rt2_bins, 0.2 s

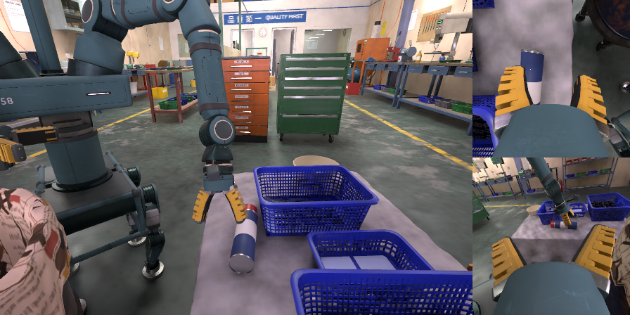R 400 -57 284, 44 89 -7, 90 -44 1, 87. L 642 217 107, 37 -24 -90, -73 -68 -11, 67. Camera 1016 -16 434, -74 56 -38, 61 80 -1

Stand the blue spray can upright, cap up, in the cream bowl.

0 128 128 128 128 128 128 1 135 130 112 142 113 131 62
